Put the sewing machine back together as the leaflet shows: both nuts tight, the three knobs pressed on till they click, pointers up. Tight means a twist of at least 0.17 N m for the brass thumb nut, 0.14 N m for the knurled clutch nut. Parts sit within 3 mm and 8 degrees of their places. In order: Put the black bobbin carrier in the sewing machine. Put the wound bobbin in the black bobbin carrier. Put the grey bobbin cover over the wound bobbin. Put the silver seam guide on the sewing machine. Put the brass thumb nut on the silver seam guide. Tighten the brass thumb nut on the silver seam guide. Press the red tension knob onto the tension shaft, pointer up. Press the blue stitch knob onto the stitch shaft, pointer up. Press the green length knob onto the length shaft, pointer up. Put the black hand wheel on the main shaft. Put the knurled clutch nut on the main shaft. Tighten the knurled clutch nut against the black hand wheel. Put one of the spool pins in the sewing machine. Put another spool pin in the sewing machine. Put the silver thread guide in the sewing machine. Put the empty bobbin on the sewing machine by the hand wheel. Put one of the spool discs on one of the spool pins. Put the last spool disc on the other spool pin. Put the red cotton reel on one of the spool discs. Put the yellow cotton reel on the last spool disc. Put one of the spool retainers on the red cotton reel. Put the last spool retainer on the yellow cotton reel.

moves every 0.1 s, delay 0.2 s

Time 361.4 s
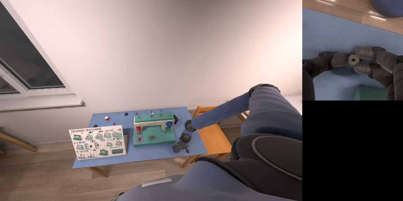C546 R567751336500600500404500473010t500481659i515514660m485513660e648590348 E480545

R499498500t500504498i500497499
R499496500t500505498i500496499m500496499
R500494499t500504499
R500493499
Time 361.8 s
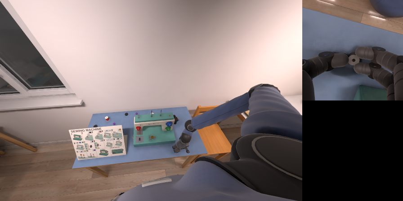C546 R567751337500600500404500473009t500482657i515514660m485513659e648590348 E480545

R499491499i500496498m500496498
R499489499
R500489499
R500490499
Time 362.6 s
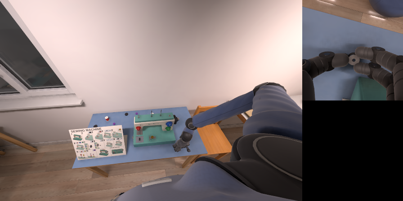C546 R567745337500600500404500473008t500482658i515513660m485513660e650587347 E480545

R500489499
R499477500
R497464503e510481495
R495454506e510476496
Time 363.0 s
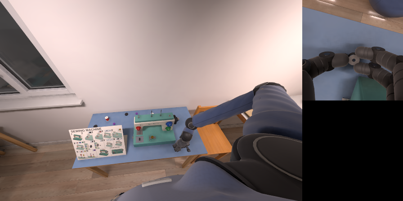C546 R568742336500600500404500473008t500482658i515513660m485513660e652585345 E480545

R493446512499499500500e510472496
R491441516499497499500
R490439520499495499500
R489440523499494499500
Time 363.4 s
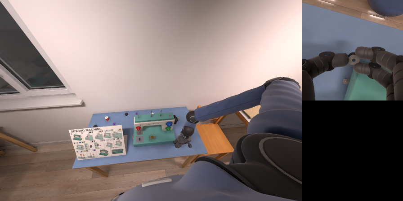C546 R565722341499600500404499472008t500482658i515513660m485513660e656574344 E480545

R488441526499493498500e500477505
R488442529499491498500e496476508
R486444531499490498500e495476510
R485445533499488498500e492477512
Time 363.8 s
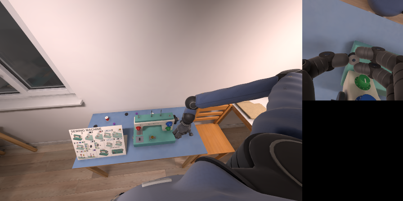C546 R561697351500600499407500462008t500482658i515513660m485513660e657564345 E480545

R482449536499486498500e486478517
R478454538499484499500e482481521
R473466540498484499500e475484525
R470480539498485498500e467487531
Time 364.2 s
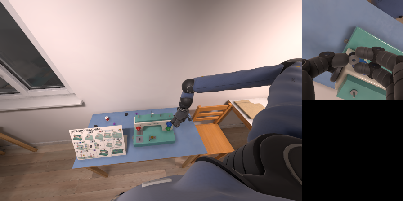C546 R555675366501600499416500446008t500482658i515513660m485513660e651554351 E480545

R472496535499488499500e465485529
R477506528500492499500e472488523
R486514516e483499514
R493515506501499500500
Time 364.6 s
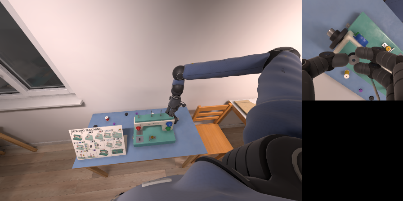C546 R543669382503600496429499430008t500482658i515513660m485513660e637548364 E480545

R498509501
hold
R499499498
hold
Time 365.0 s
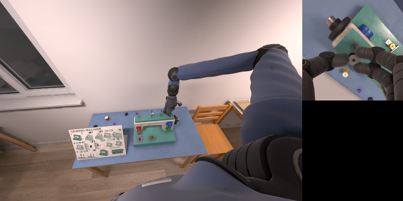C546 R541674385503600496430500428008t500482658i515513660m485513660e635549365 E480545

hold
hold
R502502495499500503500
R504506492499500505500
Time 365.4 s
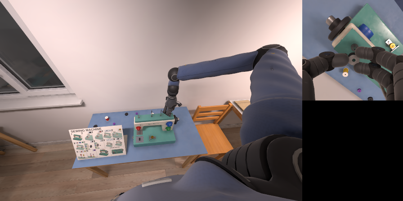C546 R541674385503600497430500428008t500482658i515513660m485513660e635549366 E480545

R504508493499500505500
R501507496499500504500
R500505498
R499503498
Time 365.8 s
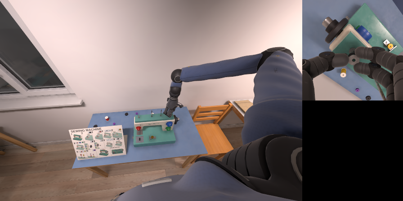C546 R542677383497600495430495429008t500482658i515513660m485513660e640552362 E480545

R498502498
R499502498
R500502499
R500502499
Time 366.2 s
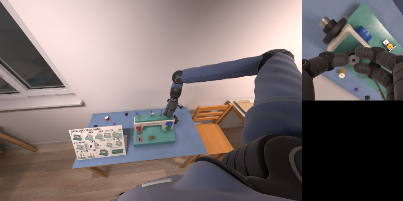C546 R542679383496600495430494428008t500482658i515513660m485513660e640553361 E480545

hold
hold
hold
R499503498
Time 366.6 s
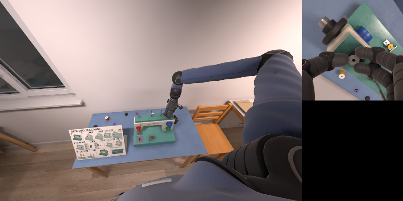C546 R542680383496600495430494429008t500482658i515513660m485513660e640554361 E480545

R500507498
R500506499t500503499i500495497m500495497
hold
hold
Rt500502500i500497499m500497499
